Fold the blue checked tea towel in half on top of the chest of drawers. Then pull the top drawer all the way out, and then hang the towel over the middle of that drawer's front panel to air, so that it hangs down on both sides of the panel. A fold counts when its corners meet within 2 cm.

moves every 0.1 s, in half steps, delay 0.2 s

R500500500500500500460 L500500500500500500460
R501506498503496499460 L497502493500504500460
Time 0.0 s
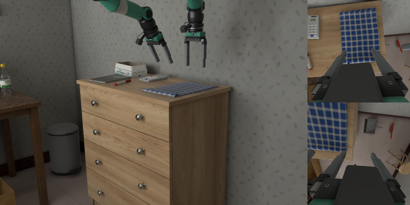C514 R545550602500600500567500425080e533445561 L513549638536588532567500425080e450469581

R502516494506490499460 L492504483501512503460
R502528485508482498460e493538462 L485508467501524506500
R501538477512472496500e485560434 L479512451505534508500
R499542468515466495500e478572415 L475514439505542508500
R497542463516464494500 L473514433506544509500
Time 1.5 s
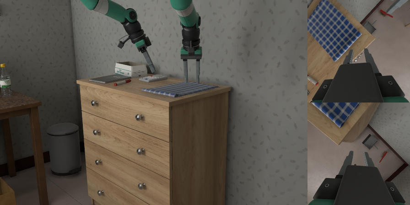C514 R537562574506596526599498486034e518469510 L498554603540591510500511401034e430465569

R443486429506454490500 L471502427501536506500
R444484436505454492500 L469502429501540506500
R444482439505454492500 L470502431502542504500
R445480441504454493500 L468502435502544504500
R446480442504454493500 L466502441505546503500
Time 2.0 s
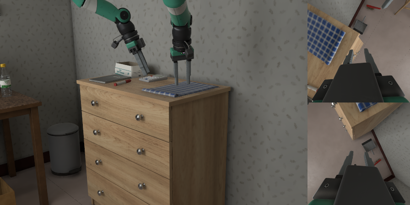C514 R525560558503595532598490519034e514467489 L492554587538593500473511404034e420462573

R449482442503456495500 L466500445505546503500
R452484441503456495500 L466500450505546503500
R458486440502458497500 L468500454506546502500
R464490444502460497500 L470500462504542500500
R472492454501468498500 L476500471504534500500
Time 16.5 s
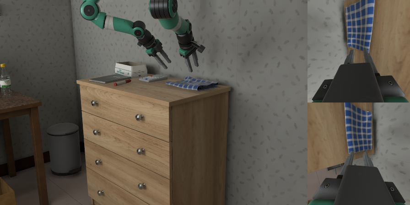C514 R545556631527577558572444541030e507487542 L516556663556574538450566444030e426487636

B437482500
B434480500
B431479500
B429479499
B428479499
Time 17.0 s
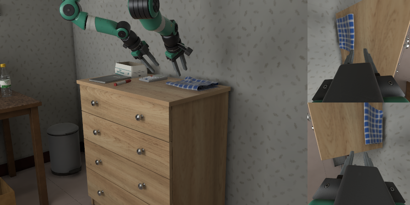C514 R528556602527577558573444541030e489487513 L499556634556574538450566444030e408487607

B428478499
B429478500
B431479500
B434481499
B438482499
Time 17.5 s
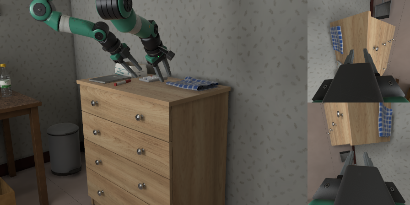C514 R510556572527577558573444540030e473487487 L481556604556574538450566444030e392487581

B444483499
B450485500
B456487500
B463489500
B471491500
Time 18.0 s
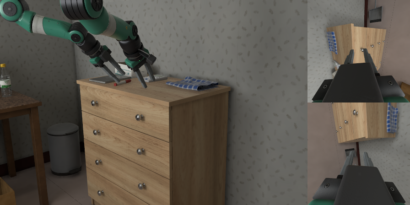C514 R493556544527577558573444540030e454487456 L464556576556574538450566444030e373487550

B480494500
B488496500
hold
hold
hold
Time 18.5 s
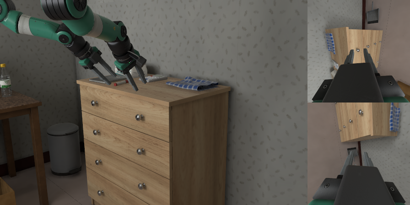C514 R488556535527577558573444540030e449487447 L459556567556574538450566444030e368487542

hold
hold
R500502500 L500502500
R500508500e500508500 L500508500e500508500
R500520500e500520500 L500520500e500520500
R500532500e500534500 L500532500e500534500
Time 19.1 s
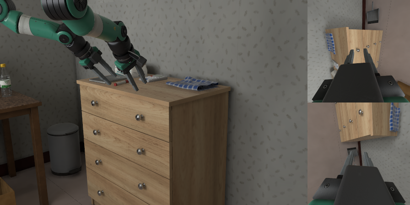C514 R488557536527577558573444540030e449487447 L459557568556574538450566444030e368487542

R500544500e500544500 L500544500e500544500
R500556500e501550503 L500556500e503550499
R500562500e501552503 L500562500e504552500
R500558500e501552503 L500560500e503552499
R500554500e500552500 L500554500e500552500
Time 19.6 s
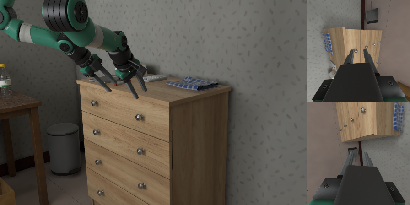C514 R488565536527577558573444540030e449494448 L459565568556574538450566444030e369494542

R500552500e500552500 L500552500e500552500
R500552500e500552500 L500552500e500552500
R500550500e500552500 L500550500e500552500
R500552500e500552500 L500552500e500552500
R500552500e500552500 L500552500e500552500
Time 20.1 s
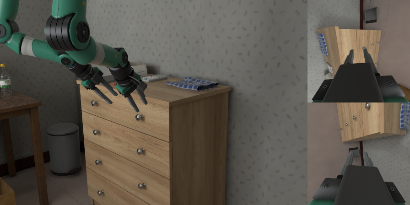C514 R488578536527577558573444540030e449508448 L459578568556574538450566444030e369508542

R500552500e500552500 L498552499e500552500
R500550500e500552500 L500550500e500552500
R500552500e500552500 L500550500e500552500
R500552500e500552500 L500552500e500552500
R500554500e500552500 L500554500e500552500
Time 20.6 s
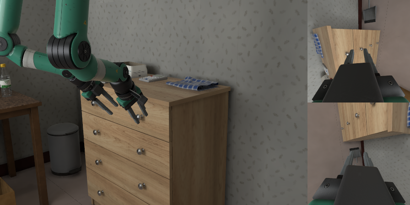C514 R488588536527577558573444540030e449517448 L459588568556574538450566445030e369516542

R500552500e500552500 L500552500e500552500
R500550500e500552500 L500550500e500552500
R500550500e500552500 L500550500e500552500
R500548500e498552499 L500548500e497552501
R500542500e499552497 L500544500e496552500
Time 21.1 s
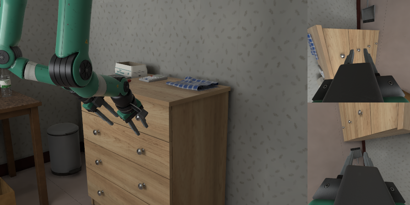C514 R488600536527577558573444540030e449530448 L459600568556574538450566444030e369530542

R500532500e498544496 L500532500e496544500
R500518500 L498520499
hold
L500502500
hold
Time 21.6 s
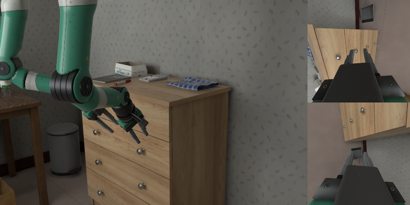C514 R488606536527577558573444540030e449538447 L459607568556574538450566444030e368537542

R500502500
hold
L500502500500500500534
L498502503497496498500
L495504508492490497500
L490506515486480496500
L487510520480470494500
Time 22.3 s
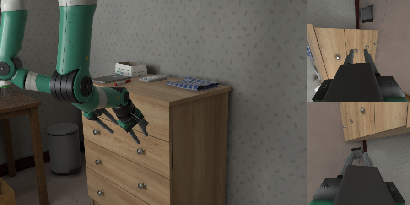C514 R488607536527577558573444540030e449538447 L459607568556574538452566442045e368537541

L485510524477464492500
L486510526475462491500
L487508527476462489500
L489508529476462489500
L490508527476462489500
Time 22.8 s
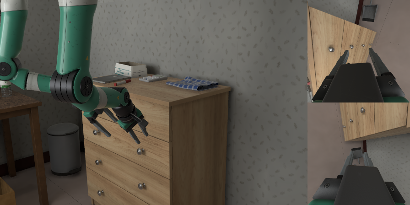C514 R488607536527577558573444540030e449538447 L456609573551577538469558425064e369538539

L492506528477462488500
L496504528477462488500
L500502531478462486500
L503502533478462486500
L504502535479462484500
